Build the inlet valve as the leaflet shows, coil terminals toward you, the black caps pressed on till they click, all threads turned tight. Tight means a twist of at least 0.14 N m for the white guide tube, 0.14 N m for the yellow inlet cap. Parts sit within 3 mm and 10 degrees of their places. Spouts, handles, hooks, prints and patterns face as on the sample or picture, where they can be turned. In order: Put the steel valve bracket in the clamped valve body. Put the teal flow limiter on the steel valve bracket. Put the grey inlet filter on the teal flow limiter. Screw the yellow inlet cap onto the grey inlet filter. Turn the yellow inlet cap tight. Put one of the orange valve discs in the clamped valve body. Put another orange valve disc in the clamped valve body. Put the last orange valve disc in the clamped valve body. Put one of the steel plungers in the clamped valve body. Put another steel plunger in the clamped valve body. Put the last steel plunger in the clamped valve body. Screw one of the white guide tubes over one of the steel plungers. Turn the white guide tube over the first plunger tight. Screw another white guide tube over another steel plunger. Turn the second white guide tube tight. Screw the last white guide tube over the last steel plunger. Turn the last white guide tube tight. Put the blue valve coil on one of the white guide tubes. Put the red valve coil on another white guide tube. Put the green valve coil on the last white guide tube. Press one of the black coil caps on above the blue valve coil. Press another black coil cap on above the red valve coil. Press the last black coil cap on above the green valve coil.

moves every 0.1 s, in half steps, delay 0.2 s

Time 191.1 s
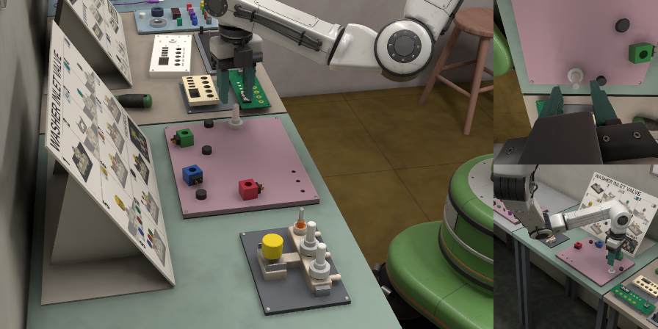C533 R501668572500600500408500461043e572622531

R502540500
R500546500
R500546500
R500540500e507506505
R500532500500500502460e504504502
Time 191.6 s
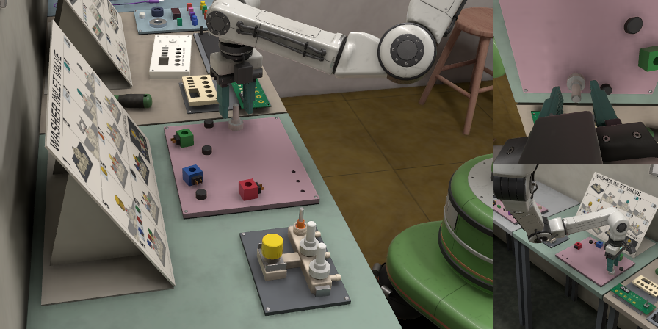C533 R501678572500600500408500461043e575624534

R500518500500500502460
R502510502500500500460
hold
R500500500500500500463
hold
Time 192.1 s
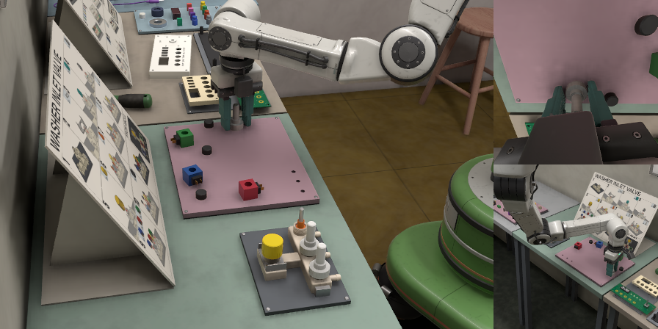C533 R501683572500600500408500461031e576625535

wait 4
R500500500
hold
hold
hold
R500492500
R502482500
R503466492500496500500
R506454479500488500500
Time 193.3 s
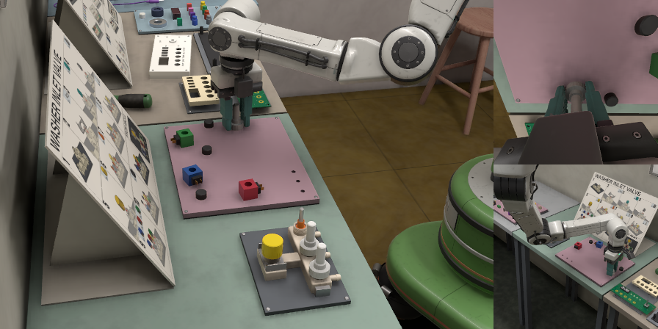C533 R501682572500600500408500461030e576625534

R513448452500476500500
R522450427500464500500e535500472
R528456406500454498500e545502469
R531466398500450498500e547506474
R532474396500450498500e548508480
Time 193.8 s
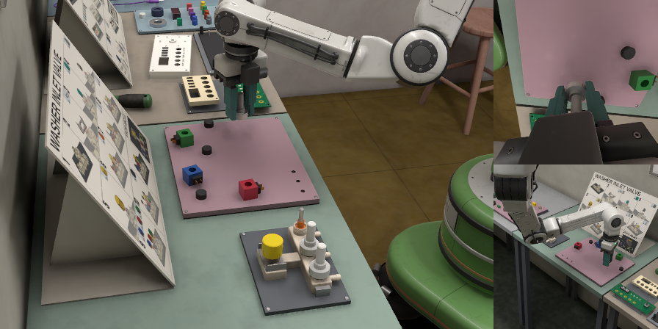C533 R504671560499600500418499443030e582625529

R532480394500450500500e546506483
R532482392498450500500e542504483
R532486392500450498500e537502486
R532488392500450498500e532498484
R532490392500450500500e528496483
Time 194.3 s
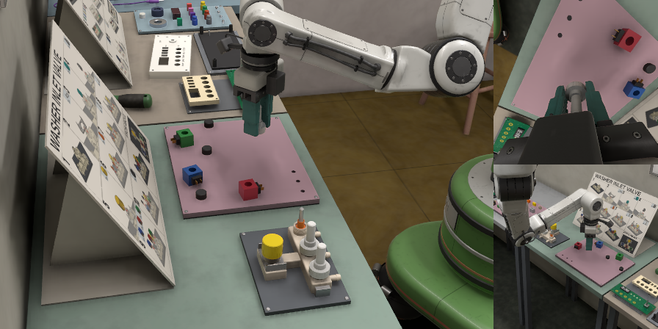C533 R513665532500600500452500412030e594627524

R532490392498450500500e526494483
R532492392498450500500e520492482
R532494392500450500500e516488478
R532496394500450500500e513486476
R529498402500456500500
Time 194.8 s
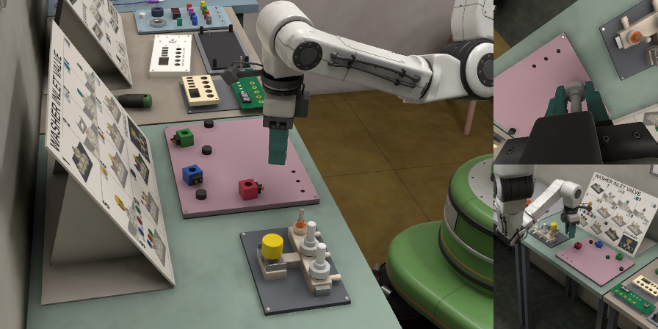C533 R521662504500600500496500400030e600625519

R524504415498466500500
R519510435498478500500
R513518454498486500500
R505528477
R503536494
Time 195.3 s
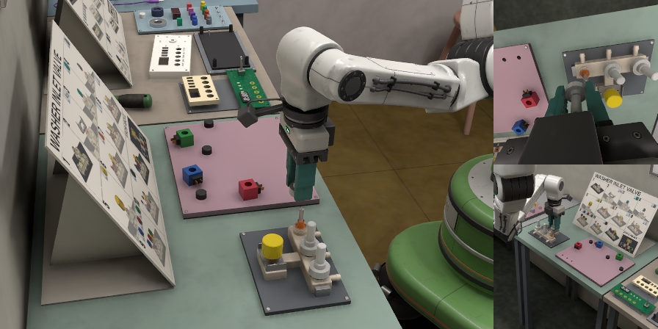C533 R527664482500600500527500404030e602622515

R500530500
R500518500500500500500
R500508500
hold
R500500502
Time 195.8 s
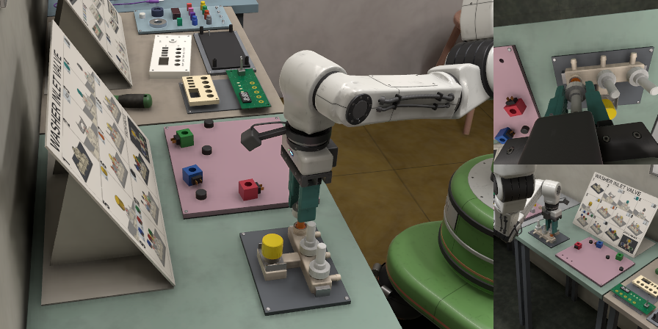C533 R528670480500600500529500404030e602623517

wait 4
R500500500
R500502500
R500506500
R500510500
R500512500e502498496
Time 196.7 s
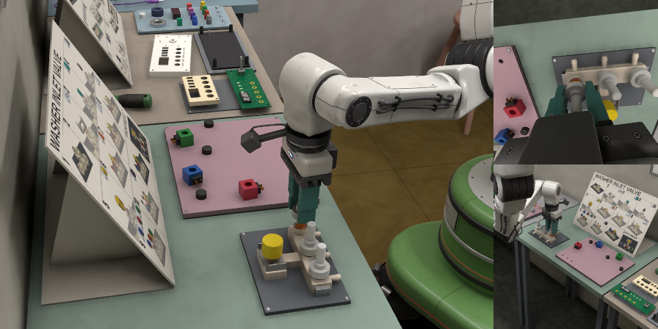C533 R528671480500600500529500404030e602623517

R500510500
R500510500
R500510502
R500510500
R500510500
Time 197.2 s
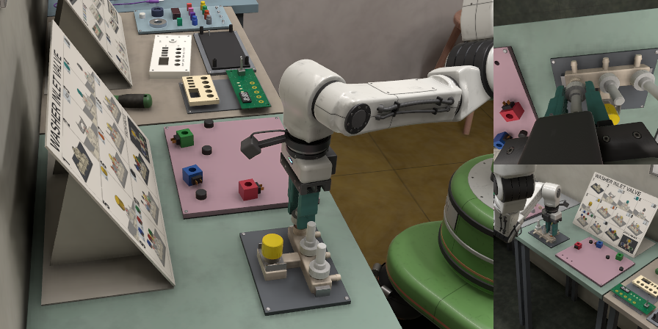C533 R528674480500600500529500404030e602623517

R500510500
R500510500
hold
hold
R500502500500544500500
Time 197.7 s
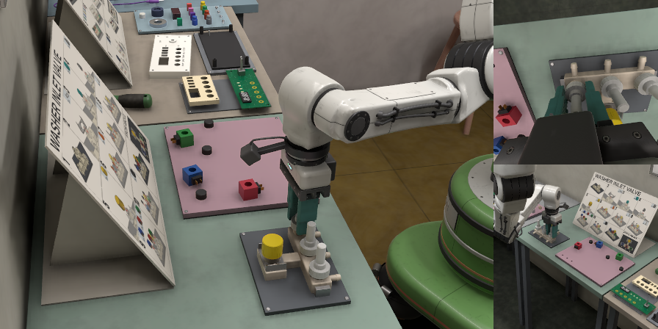C533 R528677480500600500529500404030e602624518

R500502500500590500500e510486479
R500502500500612500500
R500502500500612500500e513480470
R500502500500612500500
R500502500500612500500
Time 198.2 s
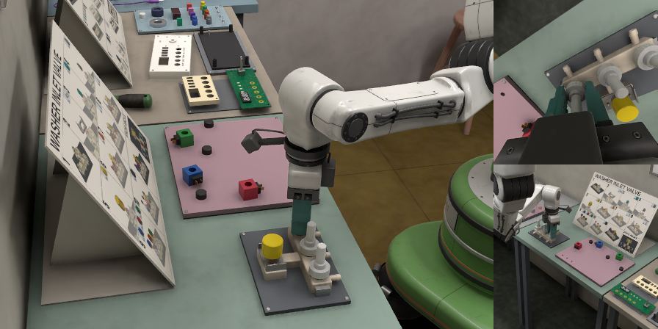C533 R528677480500600500469500405030e604621513

R500502500500612500500e509474471
R500502500500614500500
R500502500500614500500
R500502500498612500500e505474471
R500502500498612500500
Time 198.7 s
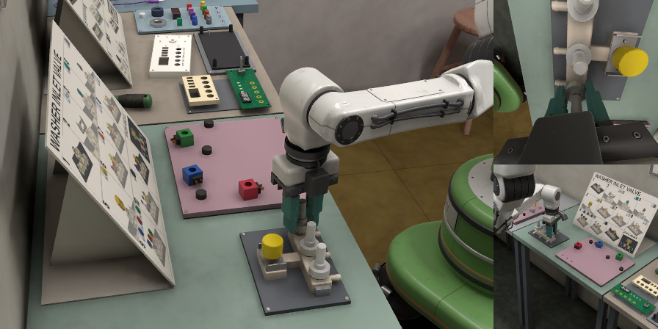C533 R528677480500600500403500476030e607615506

R500502500500612500500
R500502500500612500500e501472474
R500502500498612500500
R500502500498612500500
R500502500500612500500
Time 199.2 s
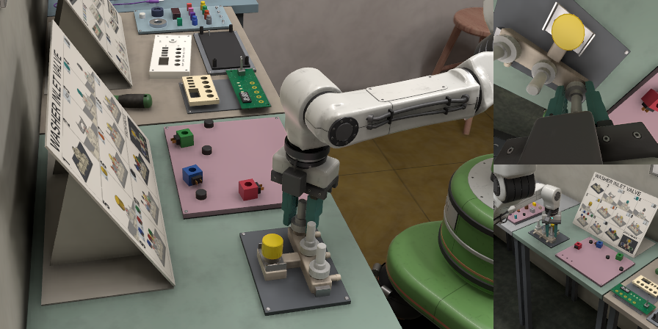C533 R528677480500600500428499569030e608608499

R500502500500612500500e496470478
R500502500498612500500
R500502500498612500500
R500502500498612500500
R500502500498612500500e494472483
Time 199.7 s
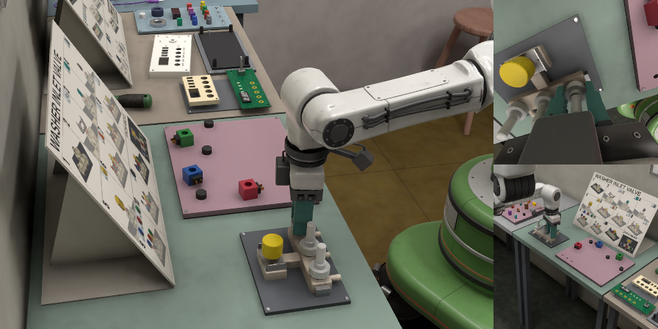C533 R528677480499600500520500598030e608601494

R500502500498612500500
R500502500498612500500
R500502500498612500500
R500502500500612500500
R500502500500612500500e492476487
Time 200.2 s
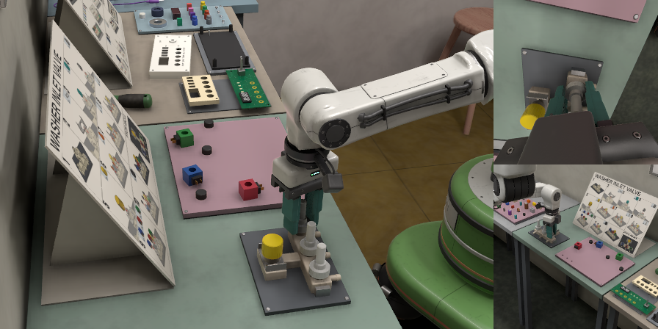C533 R528677480500600500594500535030e606595490

R500502500498612500500
R500502500498612500500
R500502500500612500500
R500502500500608500500e493482493
R500502500500586500500
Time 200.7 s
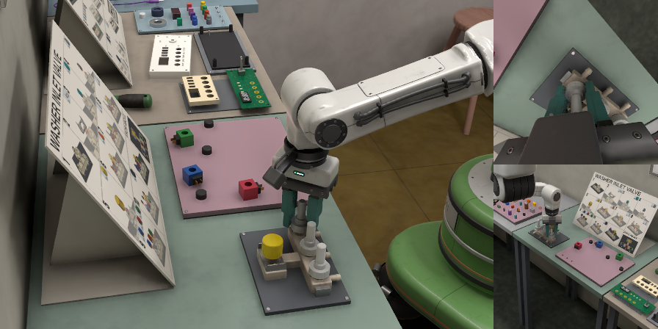C533 R528677480500600500585500447030e605590488

R500502500500558500510
R500502500500528500500
hold
hold
R500502500500500500500
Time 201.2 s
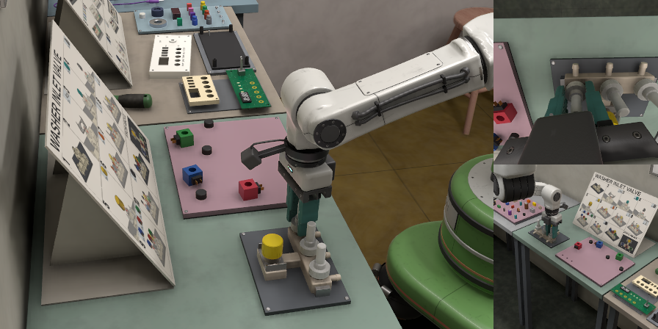C533 R528677480500600500535500406030e604587487

hold
R498498502500492500500
R500498502500456500500
R500498502500416500500e504510504
R500498500500394500500
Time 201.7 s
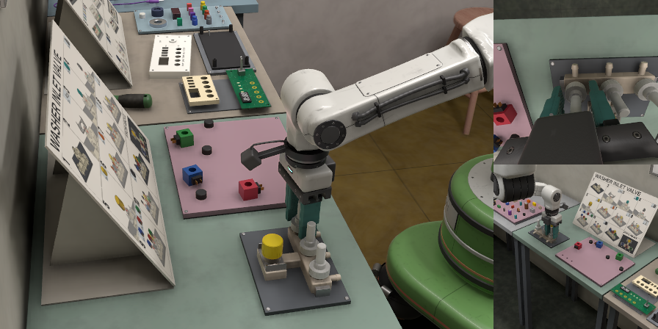C533 R528677480500600500540500408040e604588487

R500500500500390500500
R500500500500388500500
R500500500500390500500e505516507
R500498500500390500500
R500498500500390500500
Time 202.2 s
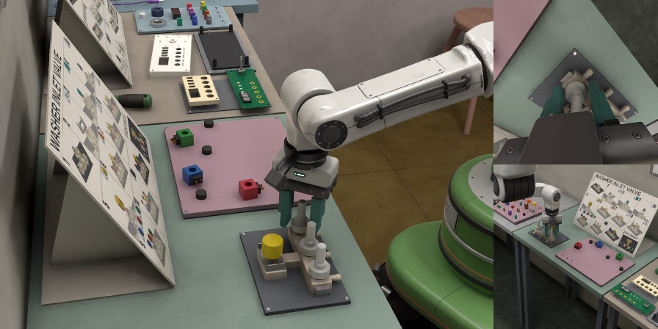C533 R528677480500600500598500479040e606593489

R500500500500390500500
R500500500500390500500e503518512
R500500500500390500500
R500498500500390498500
R500498502500388498500
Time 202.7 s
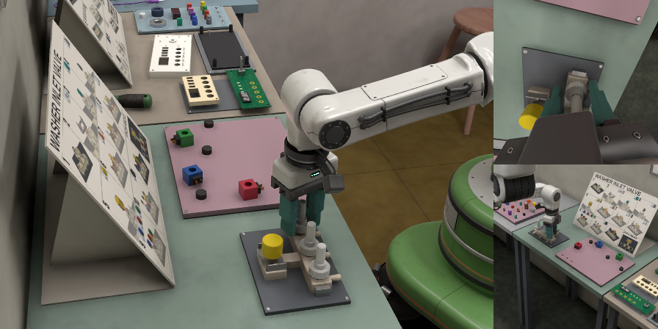C533 R528677480500600500571500571040e607598492

R500498500500388500500e504522514
R500500500500390500500
R500500500500390500500
R500500502500390500500
R502498500500390500500e500524518
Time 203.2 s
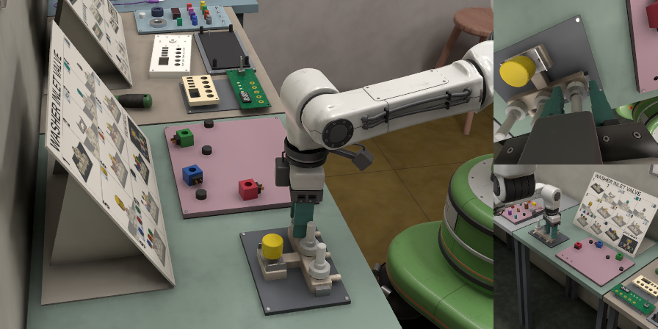C533 R528677480500600500479500598040e608605497

R500500500500390500500
R498500500500390500500
R500500502500390500500e495524523
R500498500500390500500
R500498500500390500500
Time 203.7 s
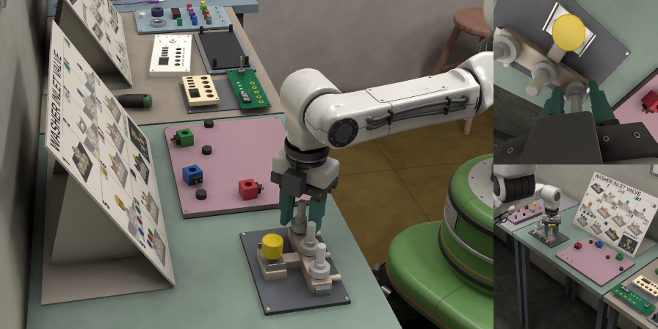C533 R527677480499600500406499535040e607612503

R500500502500390500500
R500500502500390500500e493524523
R500500500500390500500
R500498498500390500500
R500500502500390500500e489520525
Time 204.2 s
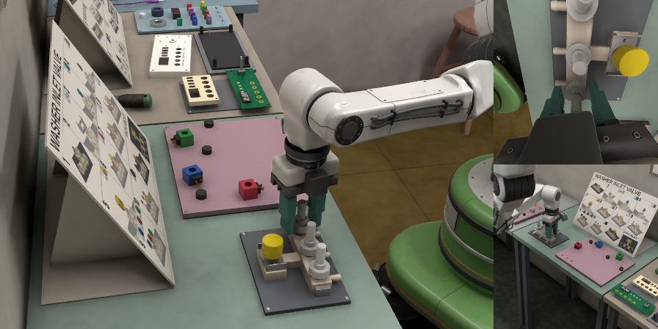C533 R528677480500600500420500440040e606618509

R500500502500390500500
R500498500500390500500
R500498500500390500500e487518526
R500500500500398500500
R500500500500434500500
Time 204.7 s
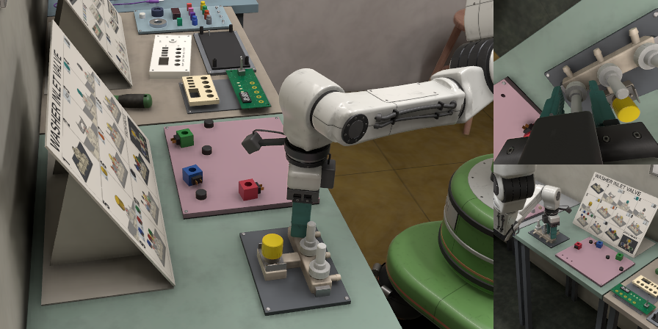C533 R528677480500600500507500400040e603623517

R500500502500474500500
hold
R500500500500500500460
hold
hold
hold
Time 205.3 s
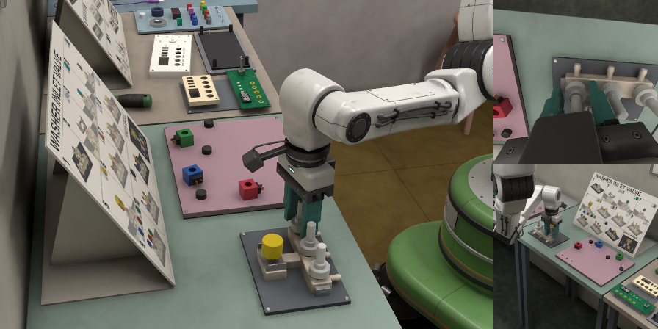C533 R528677480500600500545500411040e602625519

hold
hold
hold
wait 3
R500498500500546500500e506490485
R500498500500594500500
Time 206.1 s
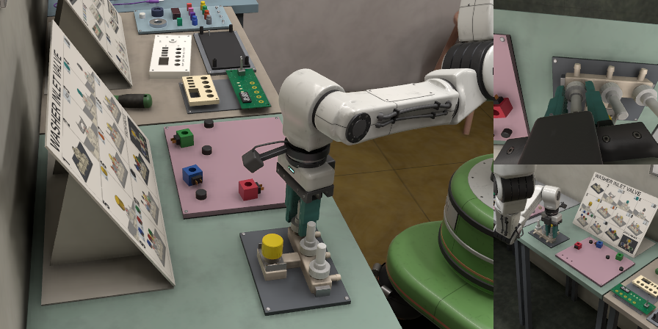C533 R528677480500600500545500411031e602625519

R500498500500614500500
R500498500498614500500e513480470
R500498500498614500500
R500498500500614500500
R500498500500616500500e511476471
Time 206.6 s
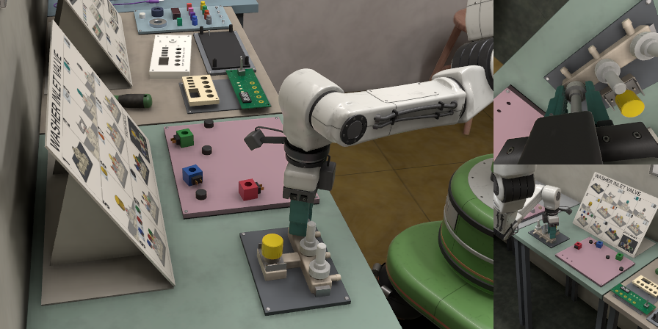C533 R528677480500600500454500411031e605620512

R500498500498616500500
R500498500498614500500e510472469
R500498500500614500500
R500498500500616500500
R500498500500616500500e505472475
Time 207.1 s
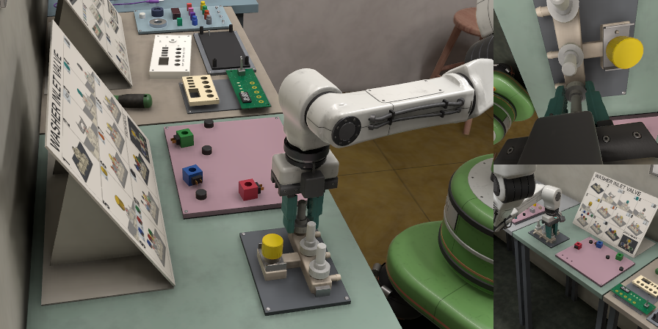C533 R528677480500600500400500494031e607613504

R500498500500614500500
R500498500500614500500
R500498500500614500500e501470476
R500498500500616500500
R498498500500616500500
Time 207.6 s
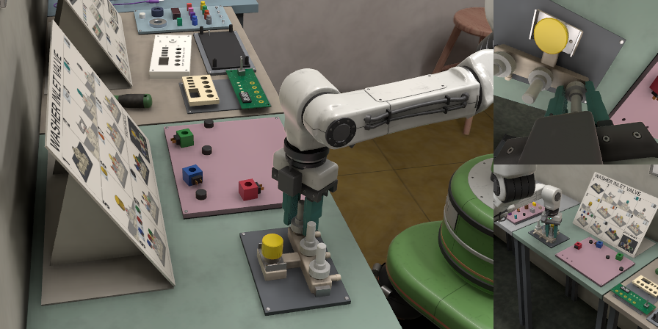C533 R528677480500600500445500583031e608606498

R498498500500614500500e500472480
R498498500500614500500
R500498500500616500500
R500498500500616500500e496474482
R500498500500614500500
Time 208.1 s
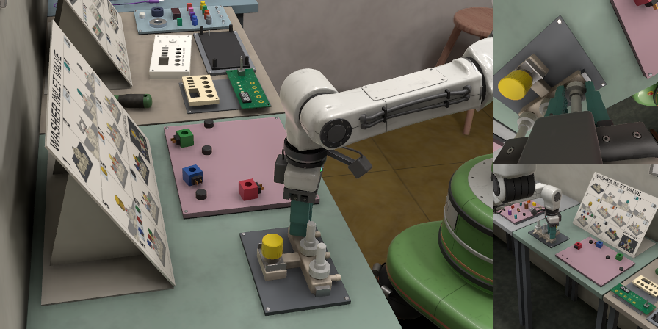C533 R528677480500600500544500590031e607600493

R500498500500614500500
R498498500500616500500e494474487
R498498502500616500500
R500498502500614500500
R500498502500614500500
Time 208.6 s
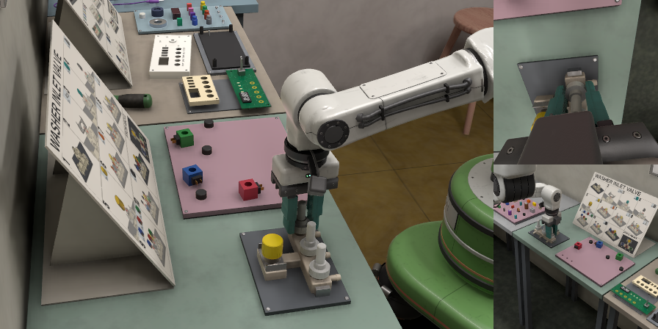C533 R528677480500600500600500508031e606593490

R500498500500616500500e491476489
R500498500500616500500
R500498500500610500500
R500498500500586500500
R500498500500558500510
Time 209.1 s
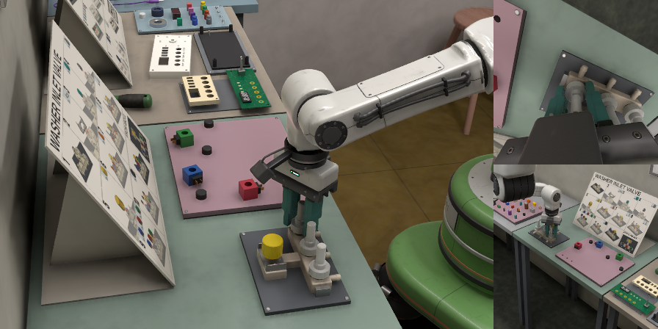C533 R528678480500600500558500419031e604588487

R500498500500530500500
hold
hold
R500498502500492500500
R500498502500454500500e500500500
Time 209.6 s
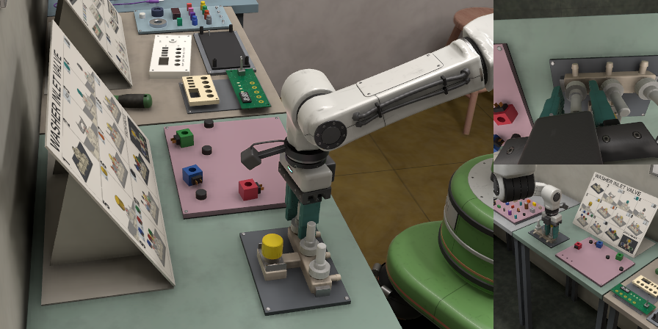C533 R528677480500600500534500406041e604588487

R500500500500414500500
R500500500500394500500
R500500500500390500500
R502498500500390500500e505516506
R502500500500390500500
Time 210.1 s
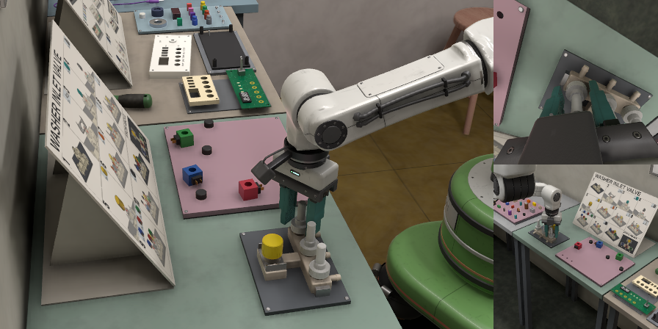C533 R528677480500600500587501451041e605591488

R500498500500390500500
R500500502500390500500
R500500500500390498500e501518510
R500500500500390500500
R500500500500390500500
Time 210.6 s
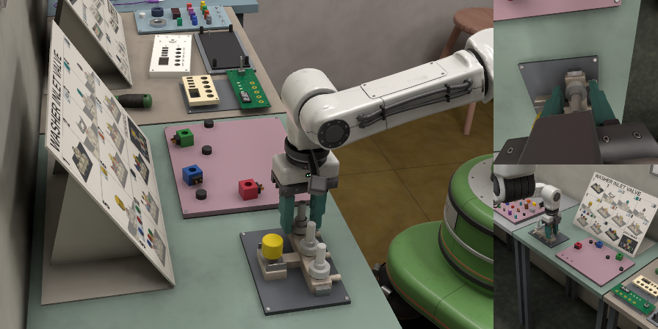C533 R528677480500600500589500547041e607596491

R500500502500390500500e504520514
R500498500500390500500
R500498500500388500500
R500500500500388500500
R500500500500390500500e500522516
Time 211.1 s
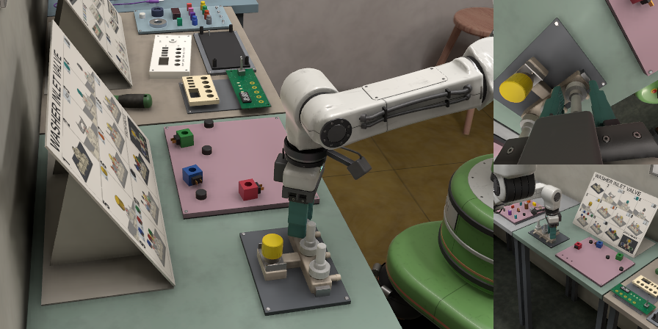C533 R528677480500600500509500600041e608602495

R500500500500390500500
R500500500500390500500
R500500502500390500500
R500498502500390500500e498524518
R500498500500390500500
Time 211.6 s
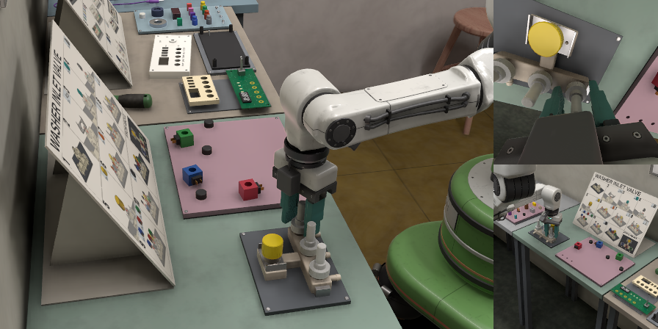C533 R528677480500600500421500561041e608609500

R500500500500390500500
R500500502500390500500e495524525
R500500500500390500500
R500498498500390500500
R500500502500390500500e493524527
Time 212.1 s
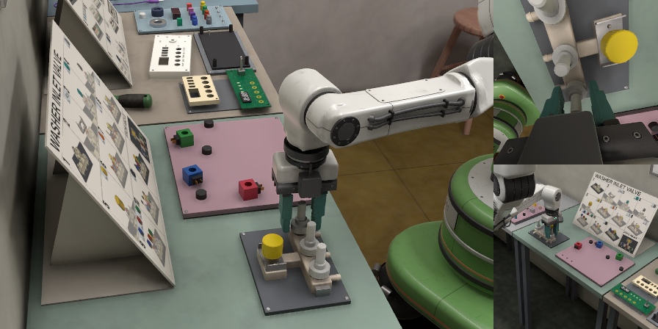C533 R528677480500600500406500467041e607615506

R500500502500390500500
R500500500500390500500
R500500500500390500500e489520525
R500500500500390500500
R500498500500390500500
